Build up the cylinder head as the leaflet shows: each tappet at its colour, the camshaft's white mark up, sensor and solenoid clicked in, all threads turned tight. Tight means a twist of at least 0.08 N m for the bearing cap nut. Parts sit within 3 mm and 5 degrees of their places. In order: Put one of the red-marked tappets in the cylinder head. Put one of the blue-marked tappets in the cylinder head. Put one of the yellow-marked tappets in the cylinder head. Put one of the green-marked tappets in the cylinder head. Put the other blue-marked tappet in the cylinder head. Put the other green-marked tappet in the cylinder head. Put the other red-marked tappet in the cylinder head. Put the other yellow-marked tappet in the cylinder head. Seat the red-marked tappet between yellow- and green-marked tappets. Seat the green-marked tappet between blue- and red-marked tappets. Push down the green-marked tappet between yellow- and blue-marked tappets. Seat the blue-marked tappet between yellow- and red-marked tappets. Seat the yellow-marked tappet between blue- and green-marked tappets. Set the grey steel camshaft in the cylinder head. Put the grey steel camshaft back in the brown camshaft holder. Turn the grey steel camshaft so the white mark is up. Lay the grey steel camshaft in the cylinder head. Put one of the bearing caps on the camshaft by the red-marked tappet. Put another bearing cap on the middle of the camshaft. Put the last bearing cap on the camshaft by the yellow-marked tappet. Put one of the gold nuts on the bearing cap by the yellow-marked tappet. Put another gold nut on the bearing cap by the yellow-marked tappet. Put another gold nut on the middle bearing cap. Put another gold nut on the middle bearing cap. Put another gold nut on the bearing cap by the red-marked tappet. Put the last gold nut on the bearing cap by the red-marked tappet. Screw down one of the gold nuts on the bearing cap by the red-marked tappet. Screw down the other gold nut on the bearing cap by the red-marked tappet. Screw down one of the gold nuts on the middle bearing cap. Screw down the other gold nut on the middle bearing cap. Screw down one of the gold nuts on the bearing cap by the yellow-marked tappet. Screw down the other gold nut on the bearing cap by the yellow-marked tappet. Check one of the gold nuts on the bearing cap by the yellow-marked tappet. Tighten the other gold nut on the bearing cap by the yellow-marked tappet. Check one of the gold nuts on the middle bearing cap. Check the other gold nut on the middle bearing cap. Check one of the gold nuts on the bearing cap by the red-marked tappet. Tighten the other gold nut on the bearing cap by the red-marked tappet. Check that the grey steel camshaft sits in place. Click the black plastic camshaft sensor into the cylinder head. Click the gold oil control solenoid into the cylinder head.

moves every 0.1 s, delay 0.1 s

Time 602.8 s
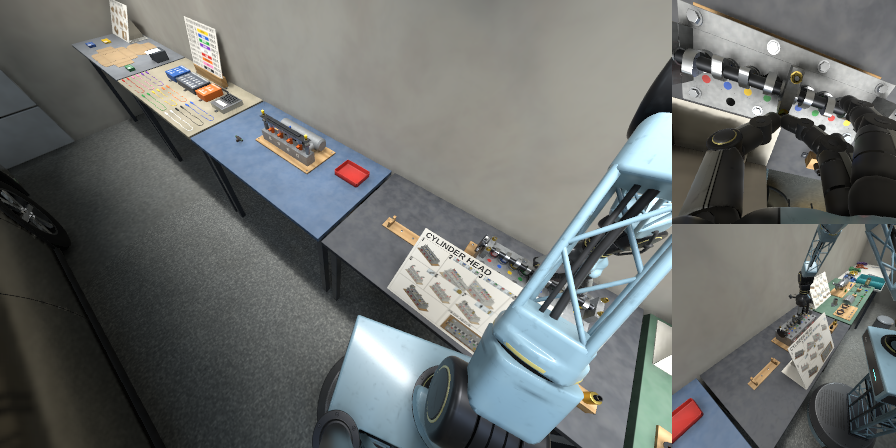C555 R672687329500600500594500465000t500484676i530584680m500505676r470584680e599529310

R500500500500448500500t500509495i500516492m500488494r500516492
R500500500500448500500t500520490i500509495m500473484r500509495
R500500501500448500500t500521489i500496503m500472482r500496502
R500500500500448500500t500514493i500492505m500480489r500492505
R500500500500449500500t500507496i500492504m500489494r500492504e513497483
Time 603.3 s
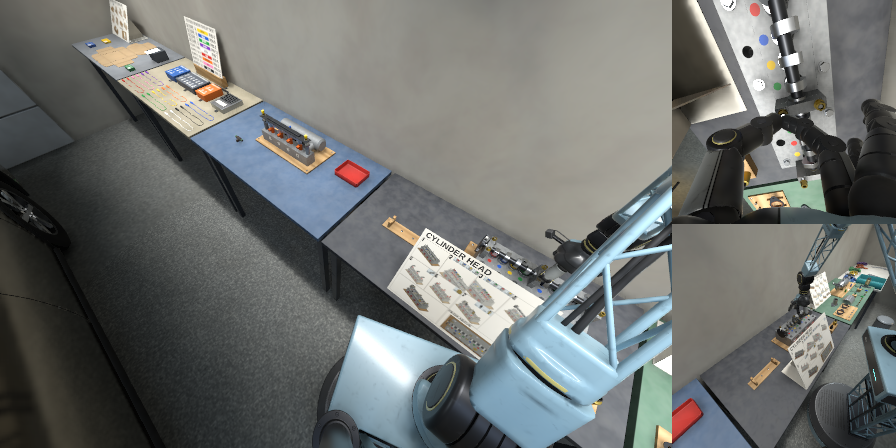C555 R672687329500600500581500559000t500487674i530605671m500504675r470605671e608526299

R499500500500449500500t500501499i500491504m500498499r500491504
R499500500500448500500t500497501i500493503m500504502r500493503
R500501499500448500500t500497500i500500499r500500499
R500501499500449500500t500498500i500508496m500503501r500508496
R499500500499449500500t500510495i500513493m500485492r500513493
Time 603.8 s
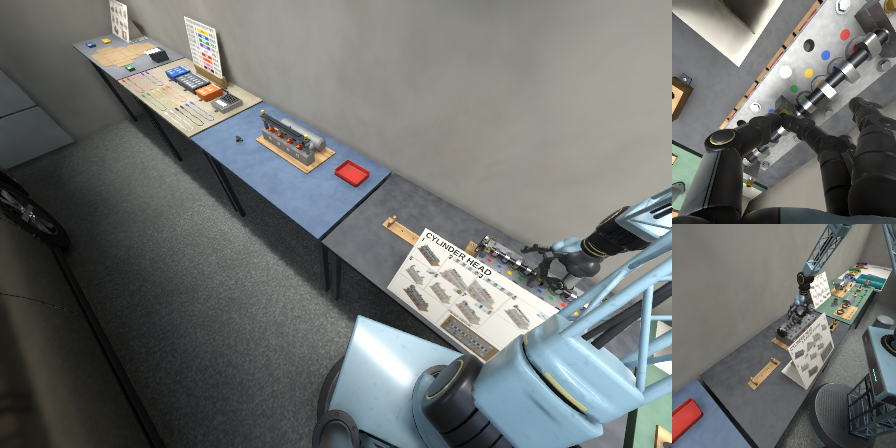C555 R672687329500600500495500600000t500484674i530593677m500507676r470594677e615525289

R499500500499448500500t500522490i500509496m500469481r500509496
R500500500500448500500t500525487i500499501m500466476r500499501
R500501499500448500500t500518491i500491504m500474484r500491504
R500501499500448500500t500511494i500491504m500482490r500491504
R499500500500449500500t500505497i500491504m500490495r500491504
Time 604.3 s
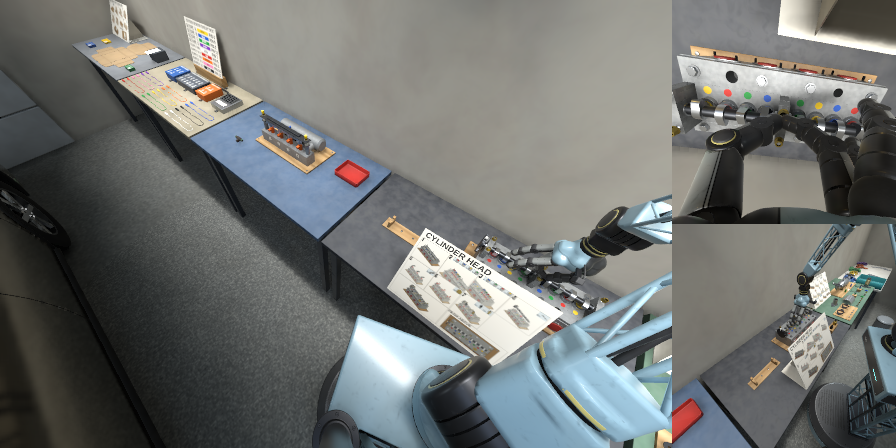C555 R671688329501600500414501551000t500487673i530601673m500504675r470601673e623525279

R500500499500449500500t500499500i500491504m500499500r500491504
R500500499500448500500t500496501m500505502
R500501499500449501500i500504498m500505502r500504498
R500501499500450501500t500499500i500513494m500502500r500513494e515507482
R501500500500460500500t500512495i500516493m500482491r500516493
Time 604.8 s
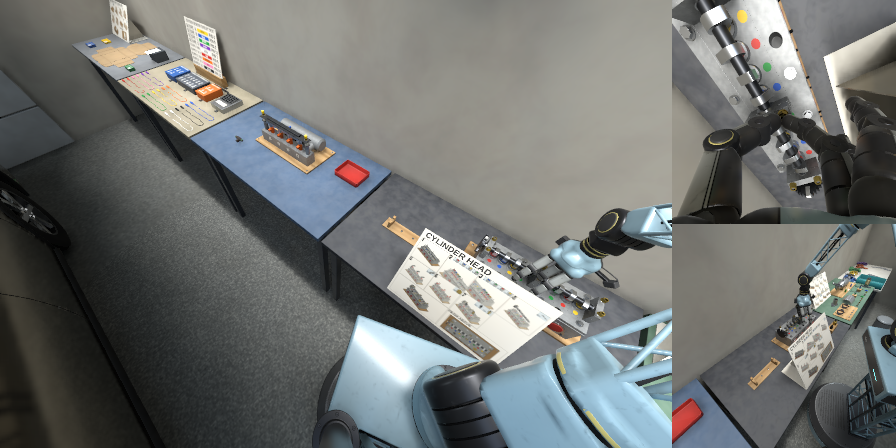C555 R671688329500600500410500456001t500484674i530590678m500508676r470590678e632528267

R500501500500480500500t500523489i500509496m500467479r500509496e509505489
R500503500t500525487i500499500m500465476r500499500
R500505500t500519490i500492504m500472482r500492504e507505495
R500506500t500513493i500491504m500480488r500491504e507505496
R499507500t500507496i500491504m500488494r500491504e506505499
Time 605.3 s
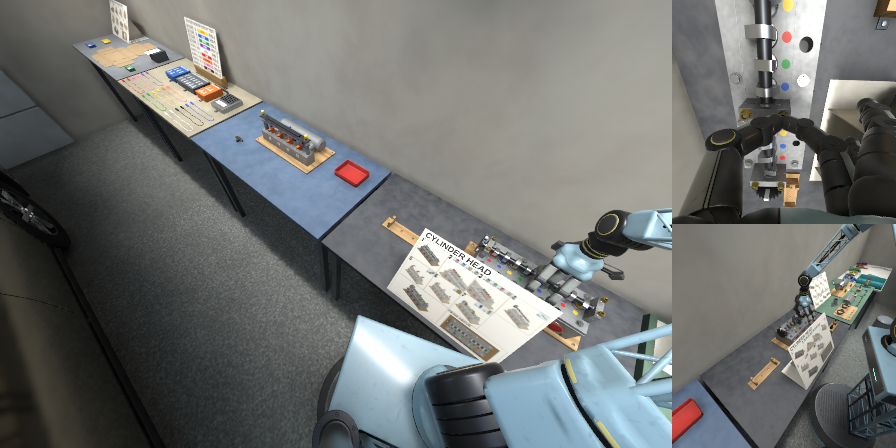C555 R671689329500600500432500427000t500487672i530601673m500504674r470601673e637531262

R499509500500500500500t500501499i500491504m500497499r500491504
Rt500495502i500491504m500506504r500491504
Ri500501500r500501500
Ri500511495r500510495
Ri500515493r500515493
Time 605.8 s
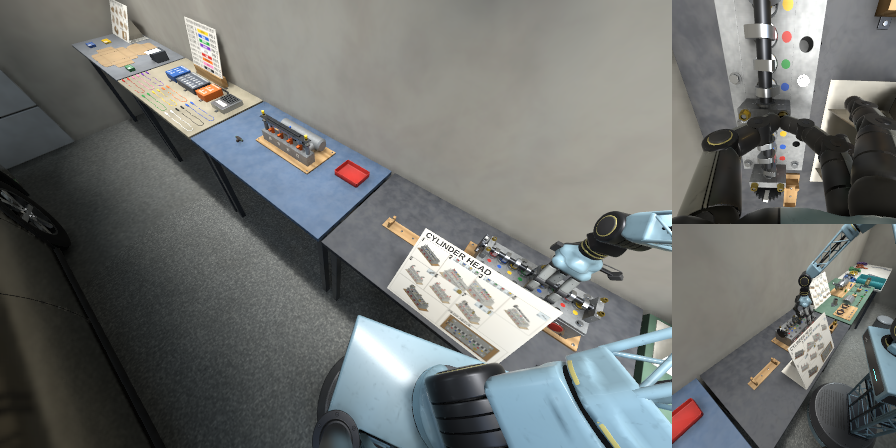C555 R672689329500600500432500427000t500483673i530589679m500503672r470589679e638532262

Rt500504498i500515492m500500502r500515492
Rt500515493m500485493
Rt500525486i500502499m500473482r500502499
Rt500521489i500492504m500476486r500492504
R501506501500510500500t500518493i500493504m500480491r500492504
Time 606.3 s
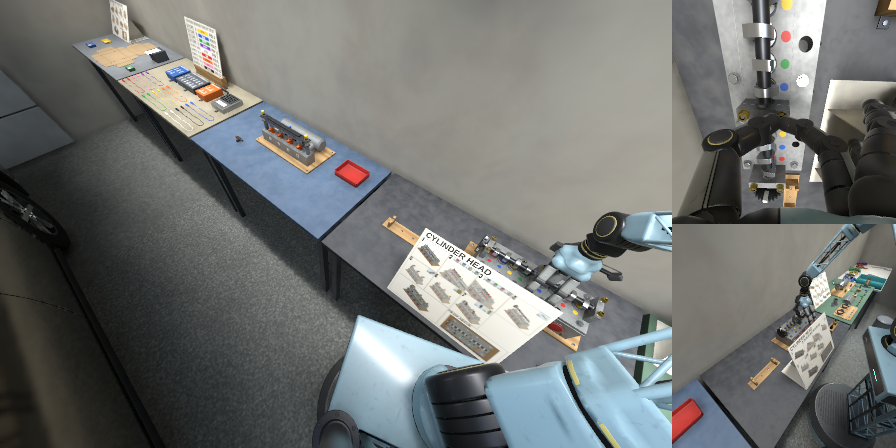C555 R671690329500600500432500427000t500485672i530607670m500502671r470607670e638532262

R500505501500530500500i500496502m500480492r500496502
R500506501500545500500t500517495i500501500m500482494r500501500
R500506501500551500500t500514496i500503498m500486496r500504498
R500507501500553501500t500511497i500505497m500490499r500505497
R501507501500553501500t500508498i500507496m500495501r500507496
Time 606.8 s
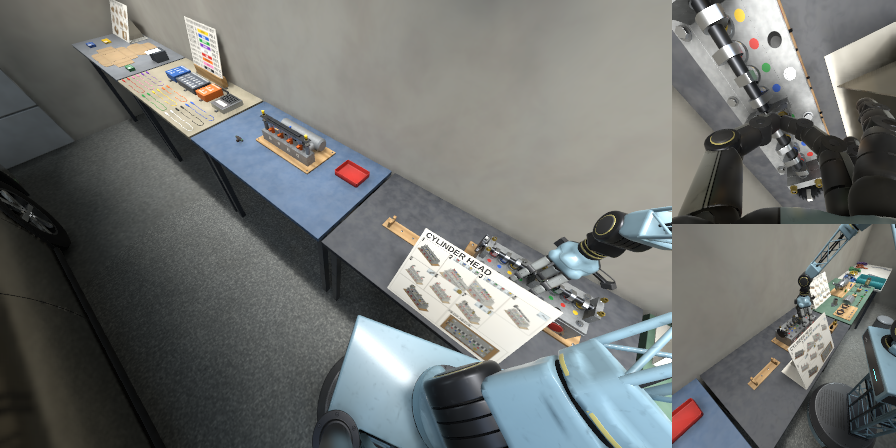C555 R672689329501600500403501475000t500485674i530602673m500502672r470602673e633529269

R501507501500553500500t500506499i500508495m500499503r500508495
R501508501500554500500i500508495r500508495
R501508501500555500500t500507498i500507496m500497501r500507496
R501508501500556501500t500507498i500505497m500498502r500505497
R501508500500556500500i500503498r500503498
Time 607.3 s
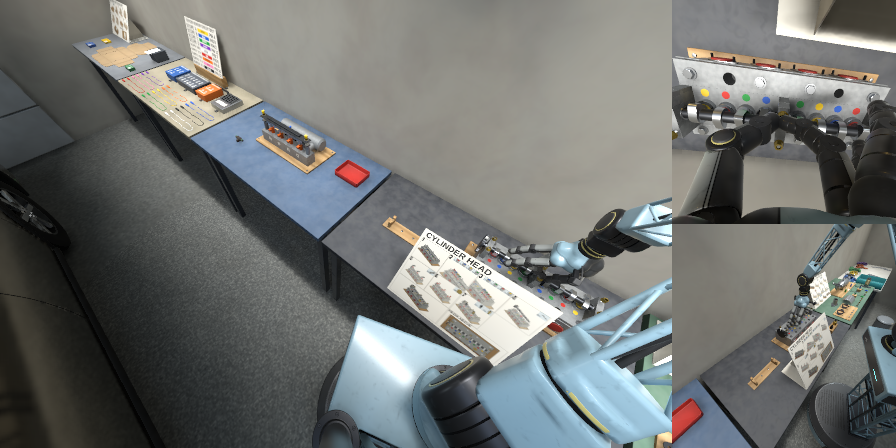C555 R672689329500600500427500568000t500484676i530614666m500502673r470613666e624526280

R501508500500555500500t500508498i500503497
R501508500500555500500i500502498r500502499
R501508499500556500500i500501499
R501508499500556500500
R501508499500555500500r500503498
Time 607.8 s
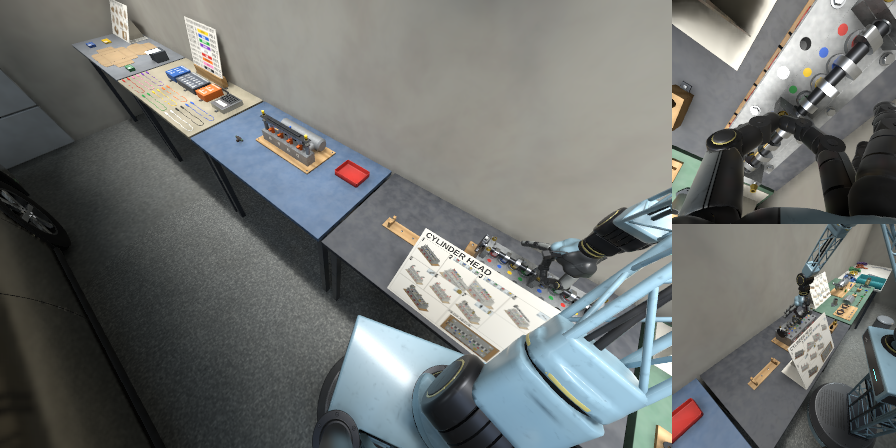C555 R672689330500600500522500598000t500483676i530617663m500501673r470618663e616526291

R500508499500555500500e486506526
R500508499500555500500e485507527
R500508499500555500500
R500508499500554500500
R499508499500553500500
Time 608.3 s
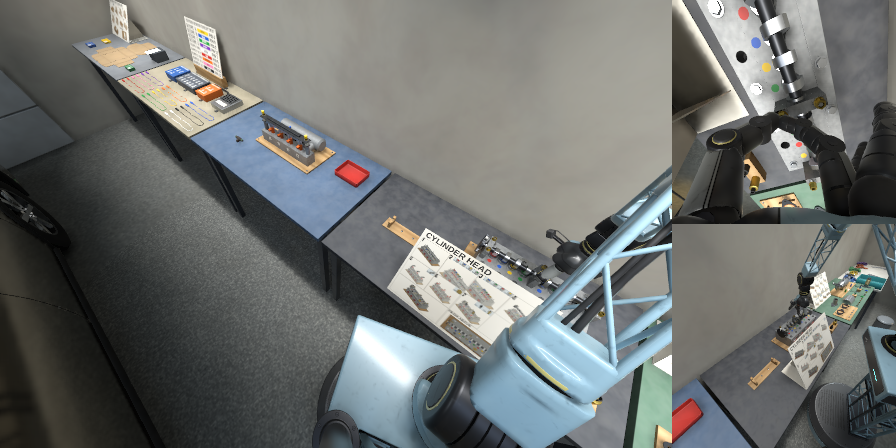C555 R672689329500600500595500531000t500483676i530617663m500501673r470618663e608528302

R499508499500553500500
R499508500499552500500
R499508500499551500500
R498508500500551500500
R498509500500551500500
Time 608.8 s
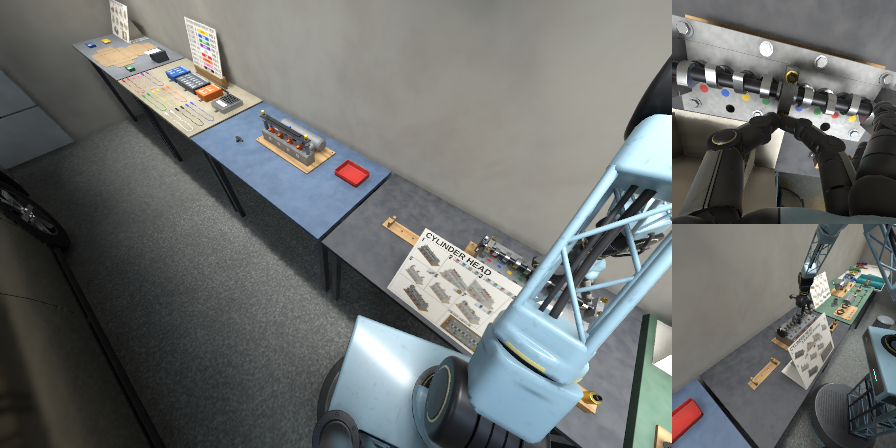C555 R672689329500600500579500439000t500483676i530617663m500501674r470618663e599531314

R499509500500550501500
R498508501500549501500
R498509501500548500500
R498509501499548500500e484520526
R498508502499547501500e485521527
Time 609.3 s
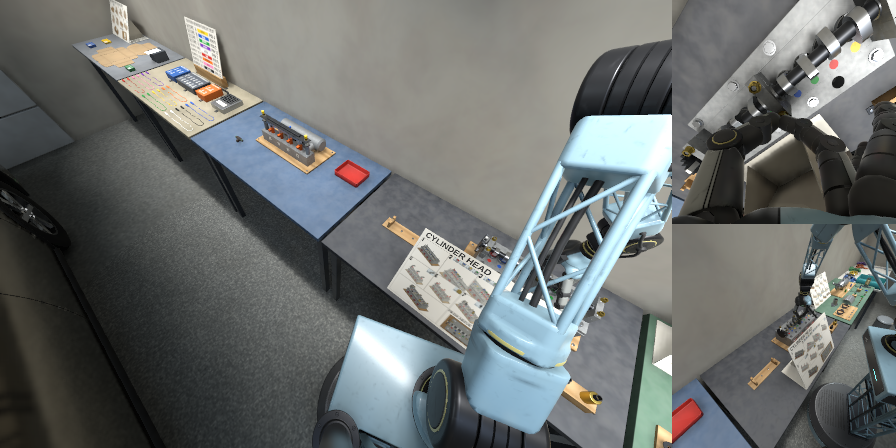C555 R672689329500600501499501400000t500484676i530617663m500502673r470618663e591537324

R499508502500547501500e487521524
R499509502500547500500
R499509502500545500500
R499508502500530500500
R499508502500512501500
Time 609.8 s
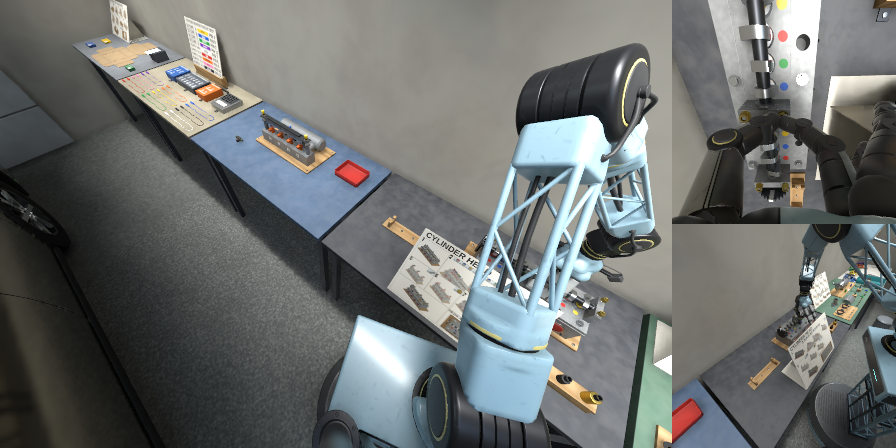C555 R672689329501600501422501437000t500484676i530617663m500502673r470618663e583545335

R500508502500503501500
hold
hold
R499502502
R499495502500499500500
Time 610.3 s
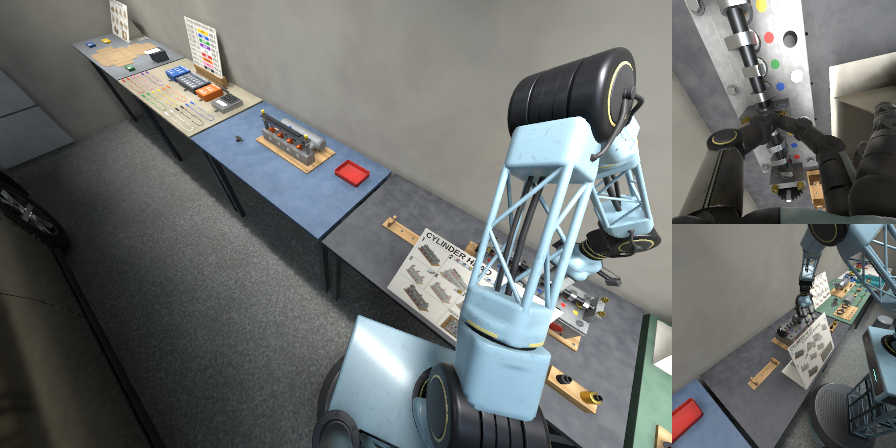C555 R672689329500600500416500446000t500484676i530617663m500502674r470618663e582546336

R499494501500485500500m500497500
R500496499500466500500t500509497i500499501m500495498
R502499499500456500500i500498501m500493498r500501499
R502500500500454500500t500510496i500498502m500492497
R500500500500457499500t500510496i500498502m500491497r500501499
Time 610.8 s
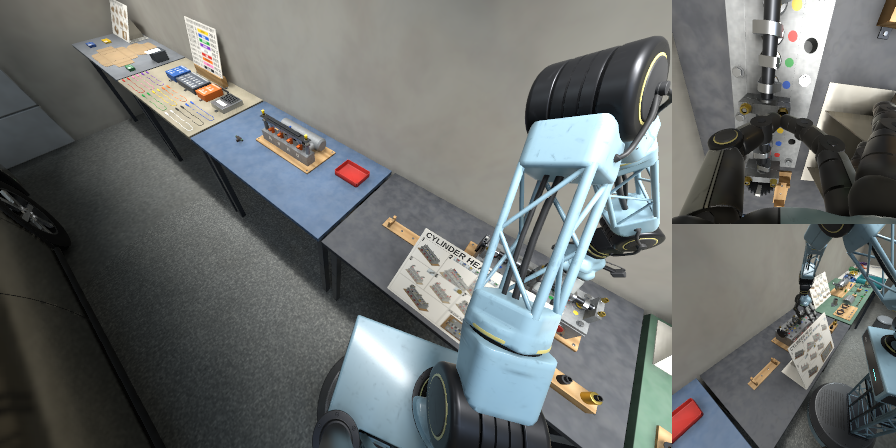C555 R671687329500600500446500416000t500485677i530616664m500503676r470618663e585541330

R500499500500475499500t500511496i500498502m500490496r500501499
R500499500500492500500t500512495i500501499m500489495
R500500501t500507497i500497502m500495498r500496503
Rt500503498m500501500r500497502
R500500500500500500500i500497502r500500499
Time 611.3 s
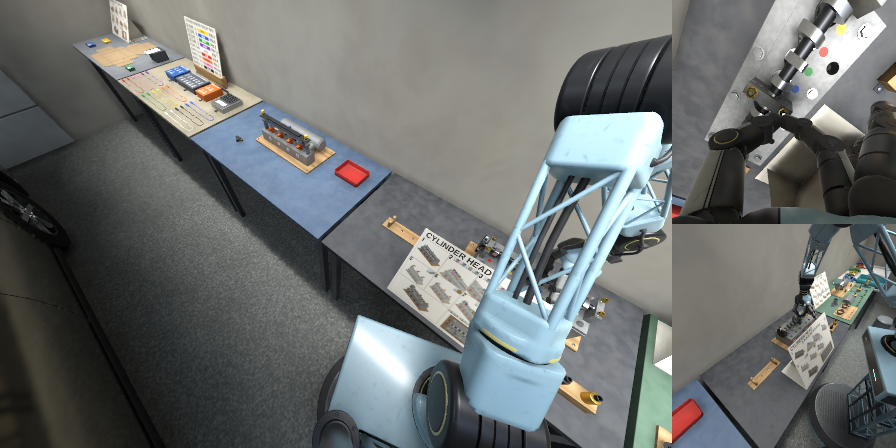C555 R672687329500600500484500401000t500485677i530615665m500503676r470614666e588537325

R500500500500494500500r500504497
R500500500500488500500
R500500499500485500500i500499500m500499500r500507495
R500500499500485500500
R500500500500485500500i500499500
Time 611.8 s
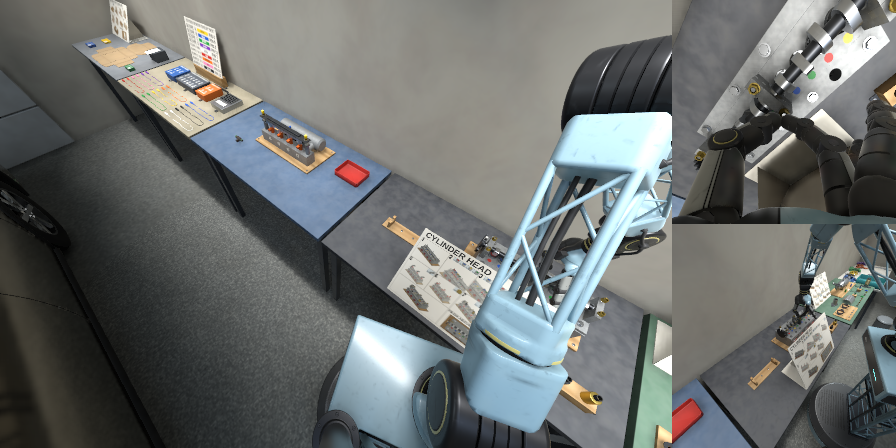C555 R672687329500600500499500400000t500485676i530611668m500505676r470613667e589536323

R500500500500485500500
R500500500500484500500
R500500500500484500500
R501500500500473500500
R500500500500459500500
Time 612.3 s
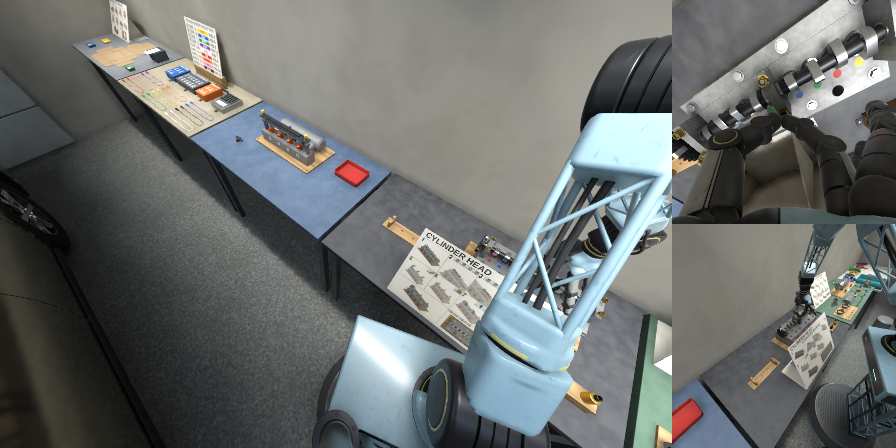C555 R672687329500600500528500404000t500485676i530610668m500505677r470616664e592534319

R501500499500452500500
R500500499500451500500
R500500501500450500500
R500500501500449500500
R501500500500449500500
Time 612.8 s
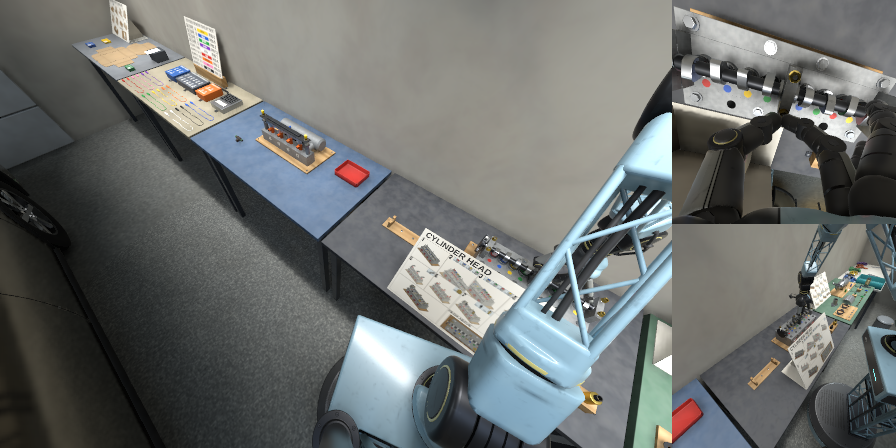C555 R672687329500600500592500460000t500485676i530610668m500505677r470616664e600529309

R500500500500449500500
R500500500500448500500
R500500500500448500500
R500500500500449500500
R499500500500449500500
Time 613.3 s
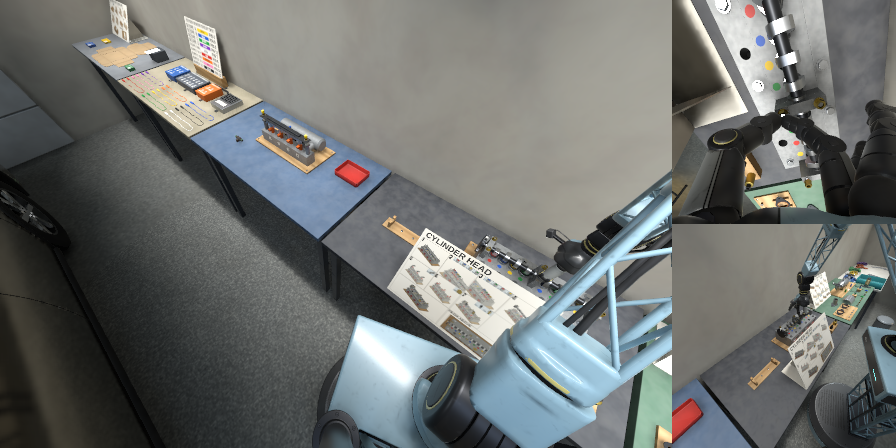C555 R672688329500600500584500555000t500485676i530610668m500505677r470616664e609526298

R499500500500448500500
R500500500500448500500
R500500500500449500500
R500500500500449500500
R499500499500448500500
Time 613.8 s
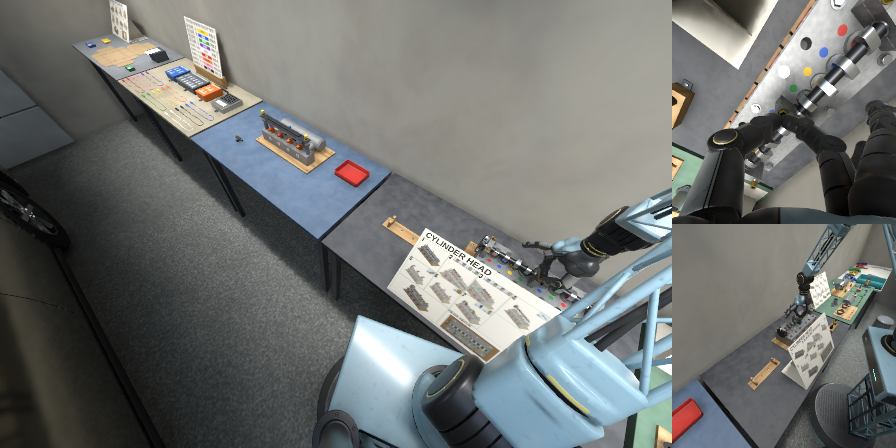C555 R672688329500600500501500600000t500485676i530610668m500505677r470616664e616525288

R499501499500448500500e513502483
R500501499500449500500
R500500500499449500500
R500500499499448500500
R500500499500448500500
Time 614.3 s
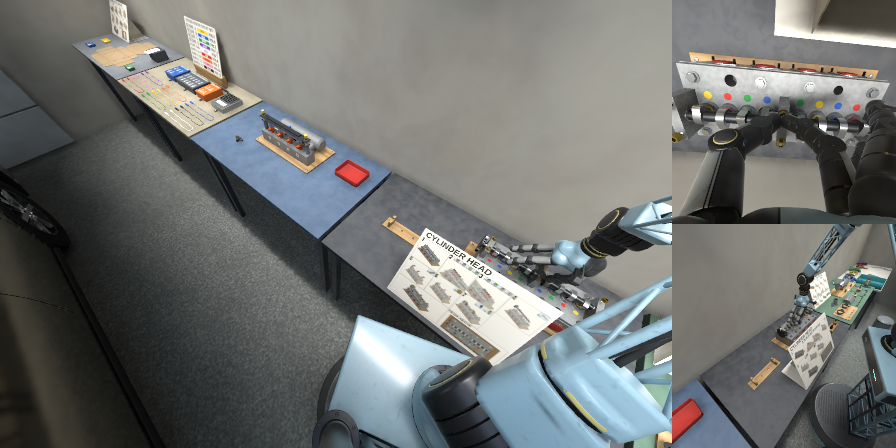C555 R671688329500600500417500556000t500485676i530610668m500505677r470616664e624526278

R500500499500448501500
R500500500500449501500
R500501500500449500500
R500501499500450500500
R500500499500455500500
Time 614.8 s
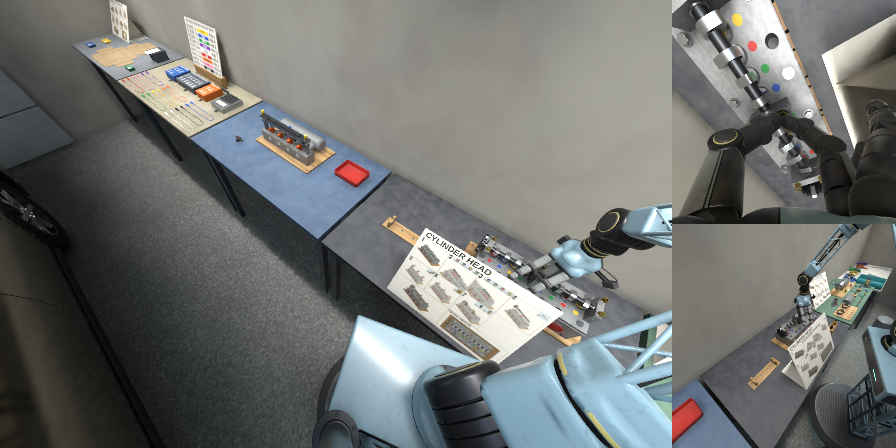C555 R671688329500600500408500461000t500485676i530610668m500505677r470616664e632529266

R500501500500474500500
R500502500500492500500
R499504501
R499506500
R500508500
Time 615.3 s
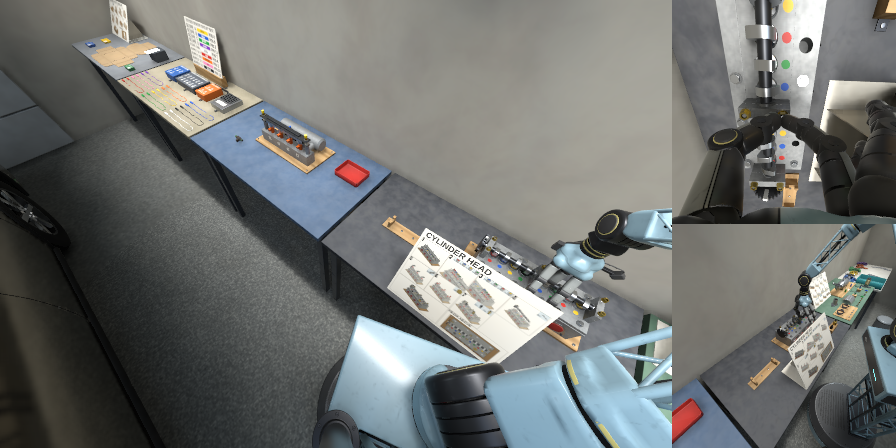C555 R672688329500600499432500426000t500485676i530610668m500505676r470616664e637531262

R500510501
Rt500514494i500501500m500483493r500501499
R501509501t500524487i500498502m500469482r500499501
R501509501t500529484i500493505m500463476r500496503
Rt500525487m500467481r500496503
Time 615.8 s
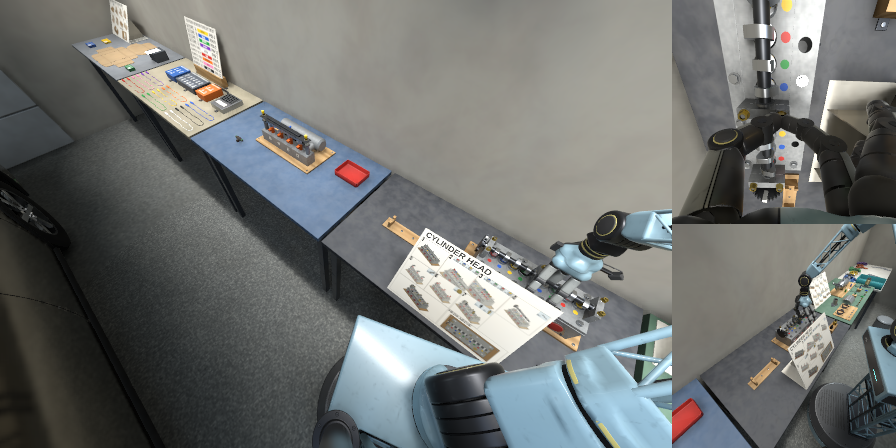C555 R672689329500600500432500426000t500487675i530611668m500504674r470615665e637531262

R501509501500505500500t500521490m500472485
R500508501500523500500m500472486
R500508501501542500500m500471485
R500508502500551500500t500522490m500470485
R501508502500553501500t500523489m500469484
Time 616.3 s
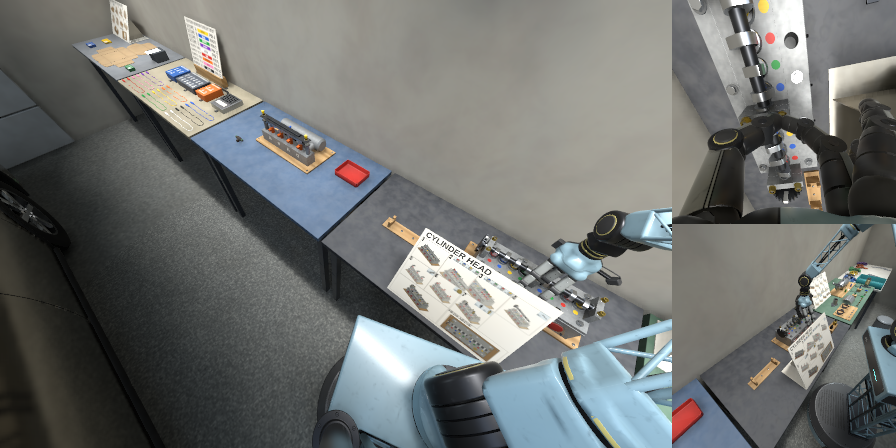C555 R671689329501600500413501451000t500487675i530604672m500504674r470611668e634530266

R501508502500553501500t500524488i500499500m500469483
R501509501500553500500t500525488m500468482r500499500
R501508501500554500500t500526487i500498501m500467481r500499501
R501508501500555500500i500496502m500467480r500499501
R501508501500555500500t500527486i500495502m500466480r500496503
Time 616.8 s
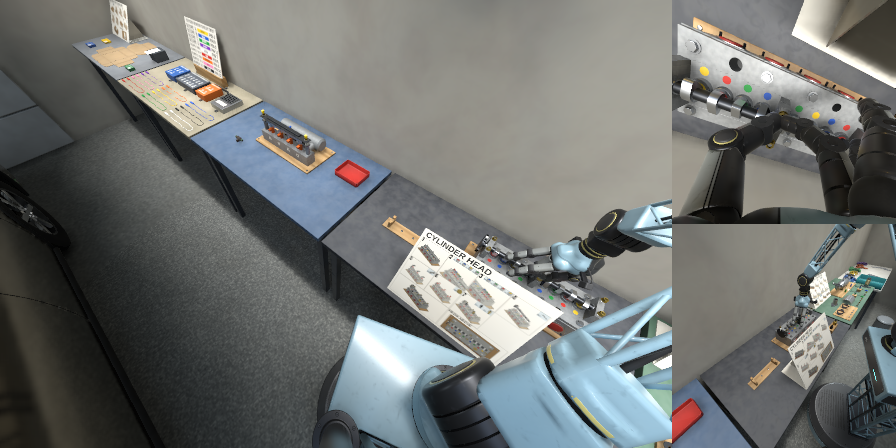C555 R672689329500600500411500546000t500486675i530603673m500503674r470610669e626527277

R501508501500556500500t500528486m500465479r500498501e486501528
R501508500500556500500t500529485i500497501m500464478e486502527
R501508500500556500500t500529484i500498501m500464477r500501499e487504525
R502508500500556500500i500498501e487505525
R501508499500556500500i500498501e488505525
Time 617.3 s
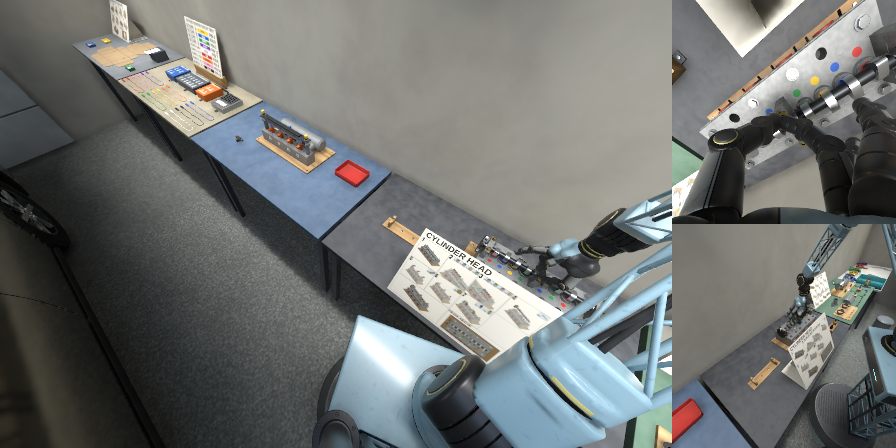C555 R672689330500600500495500600000t500486675i530597675m500502674r470604673e618526289

R501508499500556500500e488505524
R501508499500555500500r500504497e487506525
R501508499500555500500
R500508499500555500500
R500508498500554500500
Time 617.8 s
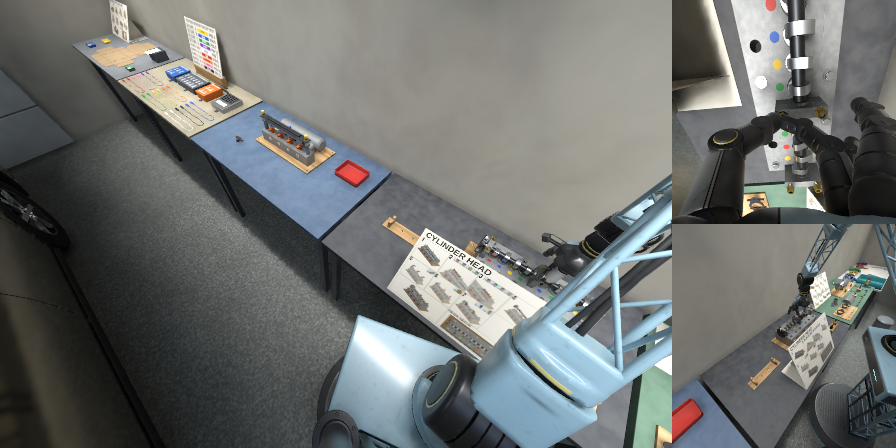C555 R672689329500600500583500556000t500486675i530595676m500502674r470602674e609527300

R500508499500553500500
R499508499499553500500
R499508499499553500500
R499508499500552500500
R499508499500551500500
